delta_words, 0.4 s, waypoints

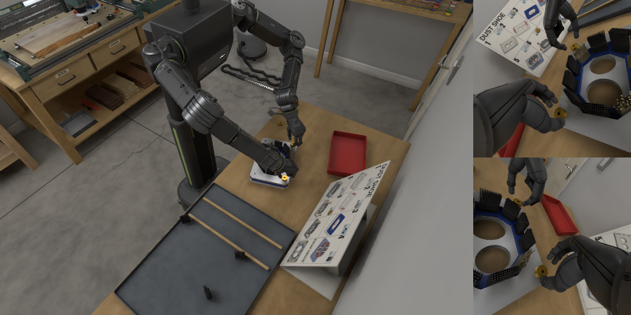R 150 947 672, 0 100 0, 94 0 33, 30, tips 13 18 104, 20 62 105, 6 60 105, -8 34 52, -18 34 46. L 202 949 855, 2 100 3, -46 -2 89, 29, tips 13 -18 105, 20 -59 105, 5 -60 105, -8 -34 50, -18 -33 46. Base. Camera 1873, -4 78 63, 100 5 0

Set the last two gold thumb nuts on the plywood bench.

R left 2 down 2 cw 50 open 1t500499500i500500500m500501501r500499503l500499504 L right 2 down 1 away 2 cw 50 tipleft 1 close 1t499499500i500500500m500500500r500500505l500500501 B500500500
